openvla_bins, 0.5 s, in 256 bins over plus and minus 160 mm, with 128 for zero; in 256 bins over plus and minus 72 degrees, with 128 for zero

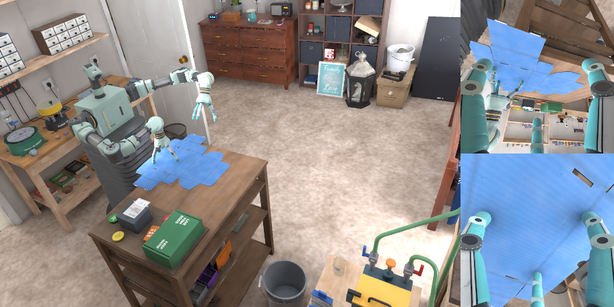R -382 21 2061, 14 79 59, -84 -22 50, 142, tips 0 -84 146, 71 41 147, -72 41 146. L -172 -217 2113, -11 99 9, 95 8 29, 142, tips 0 82 147, 71 -41 147, -71 -41 147. Base. Camera 2053, -13 -79 -60

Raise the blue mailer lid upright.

128 125 125 128 128 128 238 128 130 129 128 129 127 128 127 128 128 128 128 128 128 128 255 128 128 128 128 128 128 128 128 128 128 128 128
